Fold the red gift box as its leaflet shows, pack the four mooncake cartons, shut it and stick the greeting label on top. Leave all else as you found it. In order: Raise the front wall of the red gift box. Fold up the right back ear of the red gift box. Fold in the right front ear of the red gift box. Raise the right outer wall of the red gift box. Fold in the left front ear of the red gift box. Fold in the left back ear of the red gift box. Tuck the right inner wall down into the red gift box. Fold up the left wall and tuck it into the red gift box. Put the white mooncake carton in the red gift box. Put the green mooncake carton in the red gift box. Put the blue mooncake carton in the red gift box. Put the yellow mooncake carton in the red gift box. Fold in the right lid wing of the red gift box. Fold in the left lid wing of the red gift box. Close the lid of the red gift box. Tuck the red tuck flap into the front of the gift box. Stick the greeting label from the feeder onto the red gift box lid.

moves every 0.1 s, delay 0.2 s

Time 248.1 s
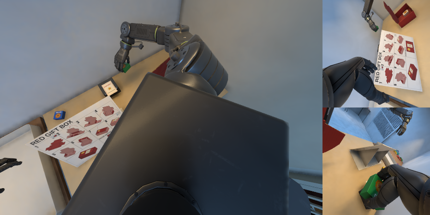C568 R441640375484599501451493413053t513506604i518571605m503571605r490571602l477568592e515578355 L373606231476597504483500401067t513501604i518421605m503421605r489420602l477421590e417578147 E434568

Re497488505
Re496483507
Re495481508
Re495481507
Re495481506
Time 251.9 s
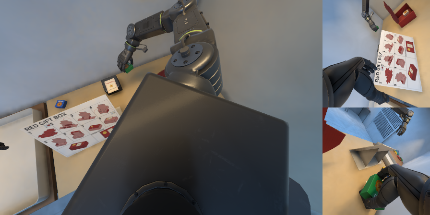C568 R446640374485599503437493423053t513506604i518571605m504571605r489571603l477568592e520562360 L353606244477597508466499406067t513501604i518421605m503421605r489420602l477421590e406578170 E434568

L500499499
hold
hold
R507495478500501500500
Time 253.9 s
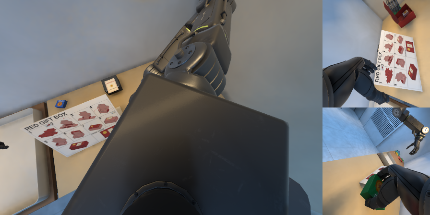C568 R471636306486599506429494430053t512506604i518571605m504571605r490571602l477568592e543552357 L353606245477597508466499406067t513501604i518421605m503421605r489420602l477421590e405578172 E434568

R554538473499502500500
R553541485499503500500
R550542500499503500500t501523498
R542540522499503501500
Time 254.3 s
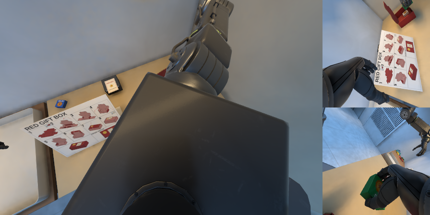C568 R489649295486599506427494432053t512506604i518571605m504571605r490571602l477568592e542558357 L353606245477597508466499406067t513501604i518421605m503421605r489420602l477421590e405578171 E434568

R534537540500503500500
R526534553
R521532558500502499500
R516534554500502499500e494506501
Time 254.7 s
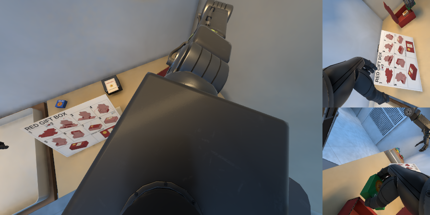C568 R502662302485599506424493436053t513506605i518571605m504571605r490571602l477568592e544561356 L353606245477597508466499406067t513501604i518421605m503421605r489420602l477421590e405578172 E434568

R513538545
R508543529
R504546515
R502546505501501500500
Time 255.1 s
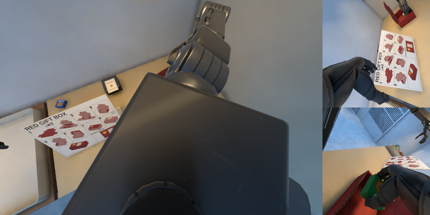C568 R507674319486599506423493437053t513506605i518571605m504571605r490571602l477568592e543562355 L353606245477597508466499406067t513501604i518421605m503421605r489420602l477421590e405578171 E434568

R500543501
R501534499
R500525498
R501515499
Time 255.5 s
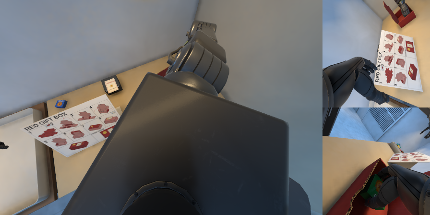C568 R508689321486599506422493437053t513506605i518571605m504571605r490571602l477568592e537574354 L353606245477597508466499406067t513501604i518421605m503421605r489420602l477421590e405578171 E434568

R501507499
hold
hold
hold
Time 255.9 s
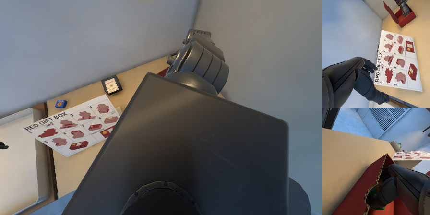C568 R508694321486599506422493438053t513506605i518571605m504571605r490571602l477568592e535580351 L353606245477597508466499406067t513501604i518421605m503421605r489420602l477421590e405578171 E434568

Rt500512500i500495500m500497500r500498500
Rt500499500i500499500m500499500r500499500
Ri500501500m500501500r500501500l500501500
Rt500499500i500502500m500502500r500502500l500502500
Rt500499500i500503500m500503500r500503500l500503500
Rt500498500i500503500m500503500r500503500l500504500
Rt500496500i500506500m500506500r500507500l500506499
Rt500497500l500506499
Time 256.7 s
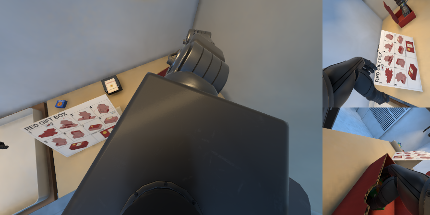C568 R508694321486599507422493438058t513503605i518573605m504573605r490573602l477570592e535580351 L353606245477597508466499406067t513501604i518421605m503421605r489420602l477421590e405578171 E434568

Rr500504500
hold
Rl500502499
Rl500502499
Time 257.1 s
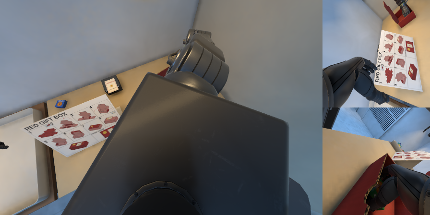C568 R508694321486599507422493438067t513499605i518579605m504579605r489580602l477577591e535580352 L353606245477597508466499406067t513501604i518421605m503421605r489420602l477421590e405578171 E434568

hold
Rl500500501
hold
Rl500501500
R500497499
R500483499
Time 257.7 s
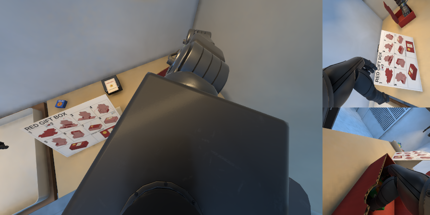C568 R508694321486599507422493438068t513499605i518579605m504579605r489580602l477579590e535580352 L353606245477597508466499406067t513501604i518421605m503421605r489420602l477421590e405578171 E434568

R501466499
R501453499
R501447498
R502444493
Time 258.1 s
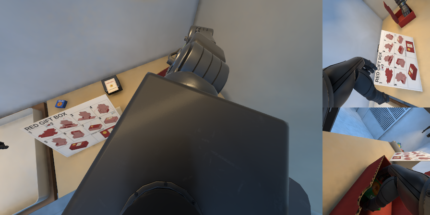C568 R508690321486599507422494438068t513499605i518579605m504579605r489580602l477580590e537576353 L353606245477597508466499406067t513501604i518421605m503421605r489420602l477421590e405578171 E434568

R504444486
R508452472
R512462458
R516474446
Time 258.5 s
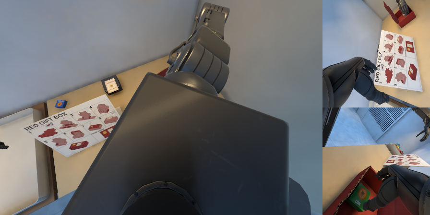C568 R508672320486599507422494438068t513499605i518579605m504579605r489580602l477580590e543561356 L353606245477597508466499406067t513501604i518421605m503421605r489420602l477421590e405578171 E434568

R517484443
R514492457
R508496476
hold
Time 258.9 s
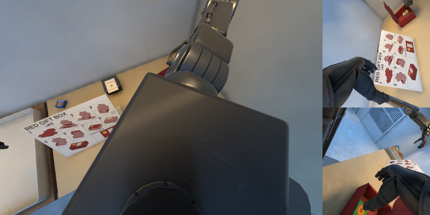C568 R513662305486599507422493438068t513499605i518579605m504579605r489580602l477580590e546557355 L353606245477597508466499406067t513501604i518421605m503421605r489420602l477421590e405578172 E434568

hold
hold
hold
B502501505
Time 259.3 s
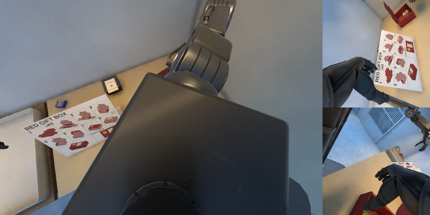C568 R514661300486599507422493438068t513499605i518579605m504579605r489580602l477580590e546559355 L353606245477597508466499406067t513501604i518421605m503421605r489420602l477421590e405578172 E434568

B509503518
B517507535
B524510550
B528512558
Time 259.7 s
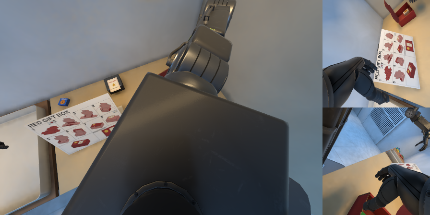C568 R513661300485599507422493438068t513499605i518579605m504579605r489580602l477580590e547559354 L352605245476597508466499406067t513501604i518421605m503421605r489420602l477421590e403578173 E434568

B529512559
B525511552
B519508539
B510504521
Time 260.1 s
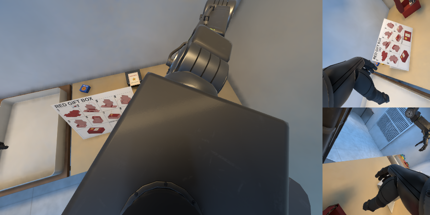C568 R515661299486599507422493438068t513499605i518579605m504579605r489580602l477580590e551559354 L353607245477597508466499406067t513501604i518421605m503421605r489420602l477421590e407578173 E434568

hold
B500500501
B501500502
B502501504
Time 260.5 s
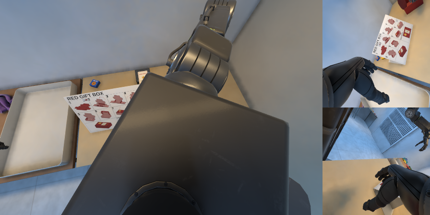C568 R515661299486599507422493438068t513499605i518579605m504579605r489580602l477580590e547559355 L354606245477597508466500406067t513501604i518421605m503421605r489420602l477421590e406578171 E434568

B503501506
B504501508
B505502509
B505502510
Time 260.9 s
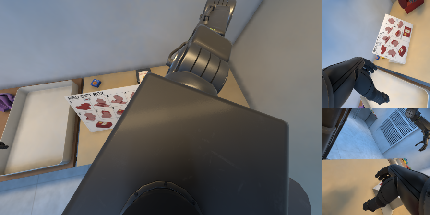C568 R514661300486599507422493438068t513499605i518579605m504579605r489580602l477580590e547559355 L353606245477597508466499406067t513501604i518421605m503421605r489420602l477421590e405578172 E434568

B505502511
B506502513
B507503514
B507503514
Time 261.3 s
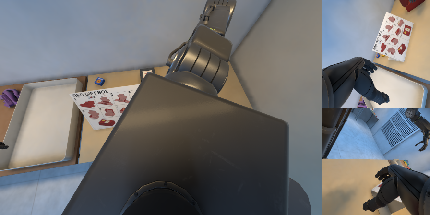C568 R514661300486599507422493438068t513499605i518579605m504579605r489580602l477580590e547559355 L353606245477597508466499406067t513501604i518421605m503421605r489420602l477421590e405578172 E434568

B507503515
B508503516
B508503517
B508503517
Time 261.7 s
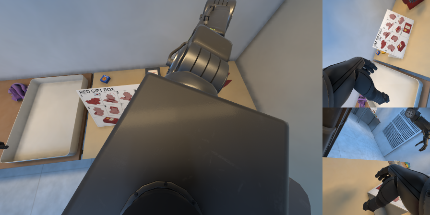C568 R514661300486599507422493438068t513499605i518579605m504579605r489580602l477580590e547559355 L353606245477597508466499406067t513501604i518421605m503421605r489420602l477421590e406578172 E434568

B508503517
B509503517
B509503518
B509503518
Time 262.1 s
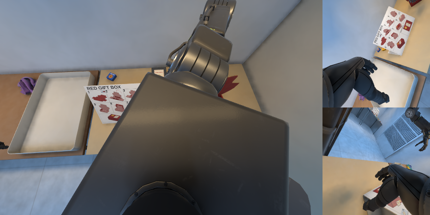C568 R514661300486599507422493438068t513499605i518579605m504579605r489580602l477580590e547559355 L353606245477597508466499406067t513501604i518421605m503421605r489420602l477421590e405578172 E434568

B508503517
B508504517
B508504516
B508503515
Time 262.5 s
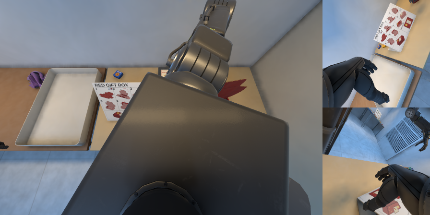C568 R515661300486599507422493438068t513499605i518579605m504579605r489580602l477580590e547559355 L353606245477597508466499406067t513501604i518421605m503421605r489420602l477421590e406578172 E434568

B507502515
B507502515
B506503513
B506503512
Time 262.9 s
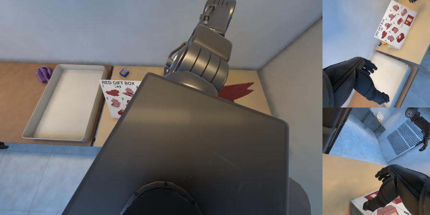C568 R515661300486599507422493438068t513499605i518579605m504579605r489580602l477580590e547559355 L353606245477597508466499406067t513501604i518421605m503421605r489420602l477421590e406578172 E434568

B505502511
B505501510
B504501508
B503501507
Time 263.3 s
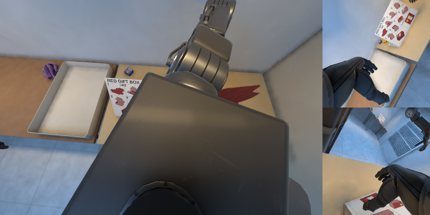C568 R515661300486599507422493438068t513499605i518579605m504579605r489580602l477580590e547559355 L353606245477597508466499406067t513501604i518421605m503421605r489420602l477421590e406578172 E434568

B503501505
B502501504
hold
B501500501
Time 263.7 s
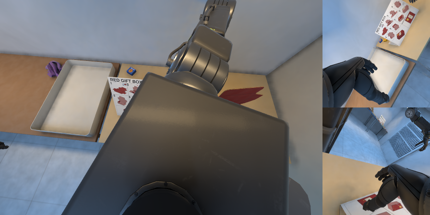C568 R514661300486599507422493438068t513499605i518579605m504579605r489580602l477580590e546559355 L353606245477597508466499406067t513501604i518421605m503421605r489420602l477421590e405578172 E434568

hold
hold
hold
hold
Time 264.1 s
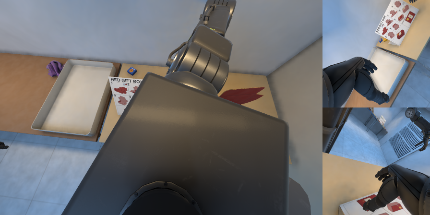C568 R514661300486599507422493438068t513499605i518579605m504579605r489580602l477580590e546559355 L353606245477597508466499406067t513501604i518421605m503421605r489420602l477421590e405578172 E434568

hold
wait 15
R501502499 L501502499
R501508499e500509500 L501508499e500509501
R501516499e500516500 L501516499e500517501
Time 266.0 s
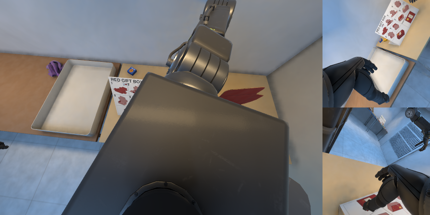C568 R514661300486599507422493438068t513499605i518579605m504579605r489580602l477580590e546559355 L353606245477597508466499406067t513501604i518421605m503421605r489420602l477421590e405578172 E434568

R500521499e500521500 L501521499e499522501
R500519500e500519500 L501519499e499520501
hold
R501506499
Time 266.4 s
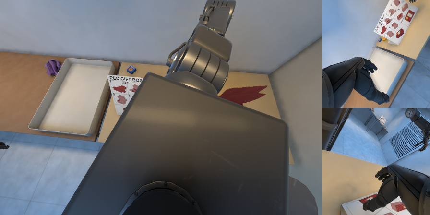C568 R514662299486599507422493438068t513499605i518579605m504579605r489580602l477580590e546558355 L353606245477597508466499406067t513501604i518421605m503421605r489420602l477421590e405577172 E434568

R501502499 L501501499
hold
hold
hold
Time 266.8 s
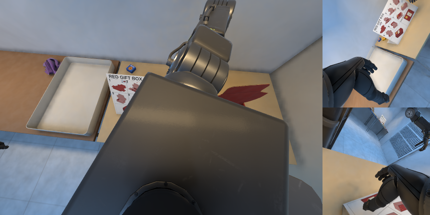C568 R514662300486599507422493438068t513499605i518579605m504579605r489580602l477580590e546559355 L353606245477597508466499406067t513501604i518421605m503421605r489420602l477421590e405578172 E434568

E491494
E469479
E444461
E429450
E437455
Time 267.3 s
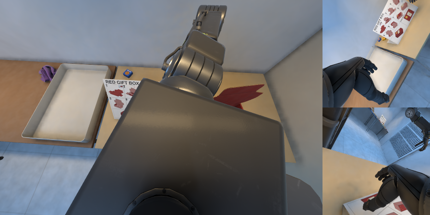C566 R510662300485599506427493432068t513499605i518579605m504579605r489580602l477580590e537560357 L353607234477597506472499404067t513501604i518421605m503421605r489420602l477421590e410579164 E430565

hold
hold
hold
hold
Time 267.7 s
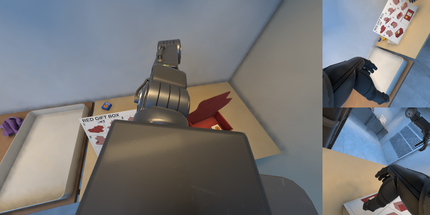C556 R494665298485599502445493417068t513499605i518579605m504579605r489580602l477580590e507563360 L357610196476597500496499400067t513501604i518421605m503421605r489420602l477421590e430582142 E416555

hold
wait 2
R480489499500504500500
R459479498500508500500
R443471498500510500500
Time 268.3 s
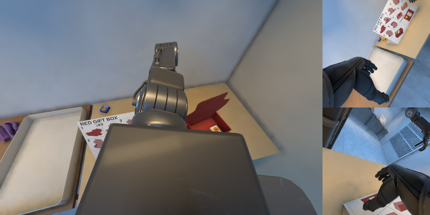C555 R493665297484599502446493416068t513499605i518579605m504579605r489580602l477580590e505563360 L357610194476597500497499400067t513501604i518421605m503421605r489420602l477421590e431582141 E415555

R437469497500511500500
R435468497500512501500
R435467497500512501500
R436467497500512501500
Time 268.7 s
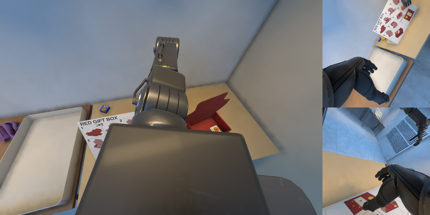C555 R480659297485599504439494421068t513499605i518579605m504579605r489580602l477580590e505558361 L357610194476597500497499400067t513501604i518421605m503421605r489420602l477421590e431582141 E415555

R436467497500512501500
R436467497499512500500
R436466496499512500500
R436467497499512500500
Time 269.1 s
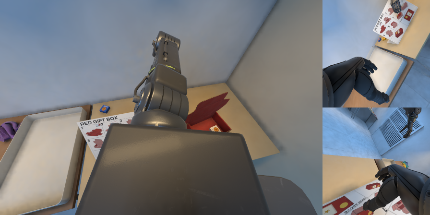C555 R456648297485599506428494431068t513499605i518579605m504579605r489580602l477580590e503556361 L358610194476597500497499400067t513501604i518421605m503421605r489420602l477421590e431582141 E415555

R436467499500512500500
R436467504500512500500
R437468510500512501500
R439469518500513501500
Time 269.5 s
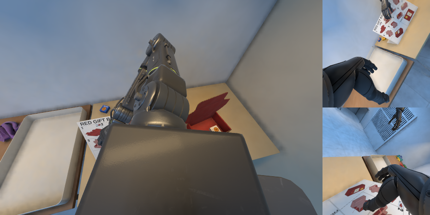C555 R435637296487599508419494441068t513499605i518579605m504579605r489580602l477580590e498559361 L358610194476597500497499400067t513501604i518421605m503421605r489420602l477421590e431582141 E415555

R442471526500513501500
R444472534500513501500
R446473539500512501500
R447474542500512501500e480497497
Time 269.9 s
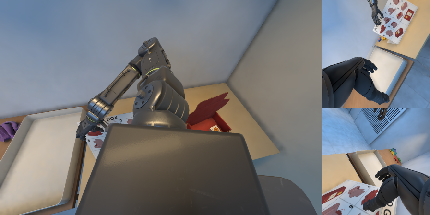C555 R414628302488599510412494453068t513499605i518579605m504579605r489580602l477580590e490562360 L358610194476597500497499400067t513501604i518421605m503421605r489420602l477421590e431582141 E415555

R447474543500512501500
R447474543500512501500
R448474543500512501500
R448475543501512500500
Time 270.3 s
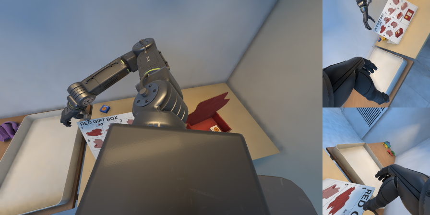C555 R396619315489599511406494465068t513499605i518579605m504579605r489580602l477580590e484561359 L358610194476597500497499400067t513501604i518421605m503421605r489420602l477421590e431582141 E415555

R448476544501513501500
R450480547501514501500
R455488550501515501500
R469506553501515501500
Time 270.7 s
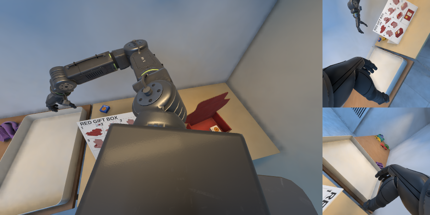C555 R379611329491599512403494478068t513499605i518579605m504579605r489580602l477580590e475561357 L358610194476597500497499400067t513501604i518421605m503421605r489420602l477421590e431582141 E415555

R486524554501515501500
R502540552501515501500
R514549549501514501500e505511500
R520554546501513500500
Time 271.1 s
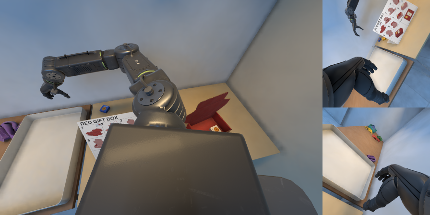C555 R367611346493599513400494494068t513499605i518579605m504579605r489580602l477580590e468563353 L358610194476597500497499400067t513501604i518421605m503421605r489420602l477421590e432582141 E415555

R523556544501513500500
R523556543501512500500
R523557543501512500500
R523556543501512500500
